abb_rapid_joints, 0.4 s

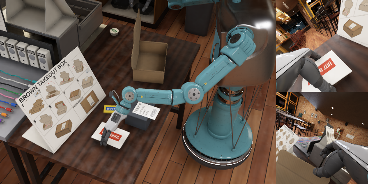R joints 75 15 -34 115 29 -102 59, 565 -59 1130, 31 36 -88, 95 -6 31, 46, tips 15 16 124, 21 77 125, 5 78 126. L joints 55 32 -19 54 1 -70 72, 651 525 803, 19 1 -98, -35 -93 -7, 96, tips 15 12 122, 21 -104 125, 4 -97 126. Torso joints 249. Base. Camera 467 1506 2078, 4 -71 -71, -100 -7 2
T_ROB_R: MoveAbsJ [74.9,14.7,-33.7,115.5,28.6,-102.4,59.0], vmax, fine, tool0;
T_ROB_R: g_MoveTo 46.1;
T_ROB_R: Set_thumb [14.8,16.4,124.4];
T_ROB_R: Set_index [21.2,77.5,125.1];
T_ROB_R: Set_middle [4.5,77.6,125.6];
T_ROB_L: MoveAbsJ [55.2,32.0,-19.5,54.3,1.4,-70.4,72.3], vmax, fine, tool0;
T_ROB_L: g_MoveTo 96.0;
T_ROB_L: Set_thumb [15.2,11.5,122.2];
T_ROB_L: Set_index [20.9,-103.8,124.9];
T_ROB_L: Set_middle [4.2,-97.3,125.7];
Set_torso [249.3];
Set_base [0.0,0.0,0.0];

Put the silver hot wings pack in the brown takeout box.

T_ROB_R: MoveAbsJ [74.9,14.7,-33.7,115.6,28.7,-102.5,59.0], vmax, fine, tool0;
T_ROB_R: g_MoveTo 46.5;
T_ROB_R: Set_thumb [15.0,16.8,124.4];
T_ROB_R: Set_index [21.1,77.7,125.1];
T_ROB_R: Set_middle [4.5,77.7,125.6];
T_ROB_L: MoveAbsJ [55.4,32.3,-19.2,55.3,1.7,-71.6,71.8], vmax, fine, tool0;
T_ROB_L: g_MoveTo 81.4;
T_ROB_L: Set_thumb [15.3,-4.1,125.0];
T_ROB_L: Set_index [20.2,-90.7,128.2];
T_ROB_L: Set_middle [4.3,-90.0,125.6];
Set_base [-0.1,0.0,0.0];
